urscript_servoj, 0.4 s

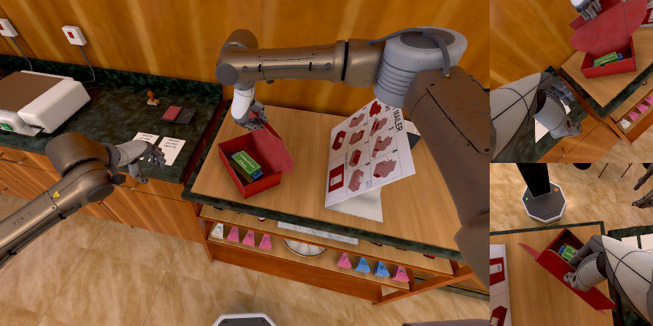R joints 87 31 -82 87 89 -86 -48, 674 -76 264, 32 -61 -73, -40 61 -68, 0, tips 17 43 133, 25 56 135, 7 55 135, -10 53 132. L joints 15 55 -28 130 38 -65 28, 552 261 186, 8 -4 -100, -88 46 -9, 49, tips 13 -19 134, 25 -84 136, 6 -84 135, -11 -84 132. Torso joints 918. Base. Head -2 50. Camera 133 -1 723, 63 -2 -77, -4 -100 0
servoj([1.5171, 0.5355, -1.4362, 1.5118, 1.5508, -1.5086, -0.8381]) # right
rq_move(255) # right
set_thumb([0.017, 0.043, 0.133]) # right
set_index([0.025, 0.056, 0.135]) # right
set_middle([0.007, 0.055, 0.135]) # right
set_ring([-0.010, 0.053, 0.132]) # right
servoj([0.2558, 0.9536, -0.4938, 2.2725, 0.6587, -1.1412, 0.4906]) # left
rq_move(135) # left
set_thumb([0.013, -0.019, 0.134]) # left
set_index([0.025, -0.084, 0.136]) # left
set_middle([0.006, -0.084, 0.135]) # left
set_ring([-0.011, -0.084, 0.132]) # left
set_torso([0.918])
set_base([0.000, 0.000, 0.0000])
set_head([-0.0376, 0.8784])

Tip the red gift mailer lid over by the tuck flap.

servoj([1.5213, 0.5487, -1.4306, 1.5124, 1.5796, -1.4876, -0.8499]) # right
rq_move(254) # right
set_thumb([0.020, 0.083, 0.110]) # right
set_index([0.020, 0.033, 0.122]) # right
set_middle([0.006, 0.046, 0.130]) # right
set_ring([-0.011, 0.044, 0.128]) # right
servoj([0.2576, 0.9551, -0.4928, 2.2746, 0.6608, -1.1438, 0.4919]) # left
set_thumb([0.013, -0.018, 0.134]) # left
set_middle([0.006, -0.083, 0.135]) # left
set_torso([0.916])
set_base([0.000, 0.000, -0.0005])
